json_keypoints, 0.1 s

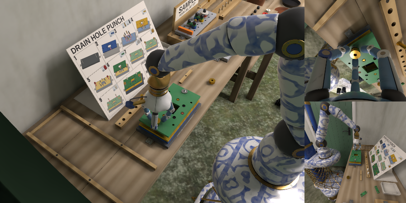R 449 105 70, 0 0 -100, 42 -91 0, 33, tips 0 -25 147, 21 12 147, -21 12 147. Base. Camera 166 562 768, 37 -56 -75, -82 -57 2
{"arm": {"points": [448.9, 105.0, 190.1, 437.5, 129.2, 70.1, 460.0, 80.8, 70.1], "thumb": [0.0, -24.8, 146.5], "index": [21.1, 12.3, 146.7], "middle": [-21.5, 12.4, 146.7]}, "base": [0.0, 0.0, 0.000]}

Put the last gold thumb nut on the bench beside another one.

{"arm": {"points": [448.8, 105.1, 190.2, 450.2, 131.6, 70.3, 447.1, 78.9, 70.2], "thumb": [0.0, -24.0, 146.8], "index": [21.0, 12.3, 146.7], "middle": [-21.4, 12.3, 146.8]}, "base": [0.1, 0.1, 0.000]}
